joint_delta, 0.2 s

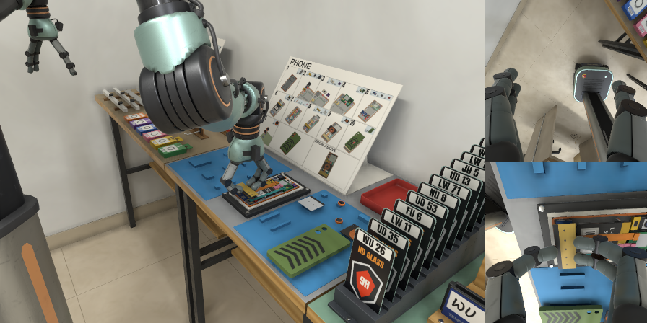R joints -22 20 100 20 -77 43, 287 -340 816, 0 0 -100, 77 -64 0, 19, tips 0 -19 129, 12 17 131, -12 17 130. L joints 14 20 102 21 -115 95, 469 332 1027, 0 0 -100, 0 -100 0, 126, tips 0 75 145, 12 -74 147, -12 -74 147. Torso joints 890. Base. Camera -427 -546 1283, 85 26 -46, 29 -96 0

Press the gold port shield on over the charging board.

R501494485497517499485t500503499i500498499m500498499 B500500500
